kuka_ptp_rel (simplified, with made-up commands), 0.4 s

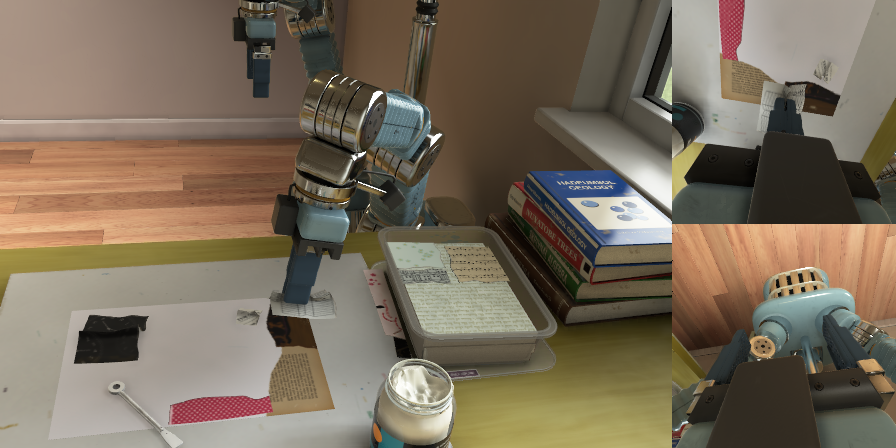R joints -46 23 20 64 -17 112 62, 308 57 881, 0 0 -100, 0 -100 0, 94. L joints 55 13 11 41 -11 103 -53, 330 642 827, 18 5 -98, -2 -100 -5, 2. Torso joints 185. Camera 459 1265 1295, -23 -83 -51, -97 22 8

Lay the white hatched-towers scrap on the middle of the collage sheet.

L: PTP_REL {A1 -9.80, A2 6.61, A3 0.95, A4 -3.47, A5 -5.83, A6 -5.54, A7 8.90}
L: GRIP(3.1)
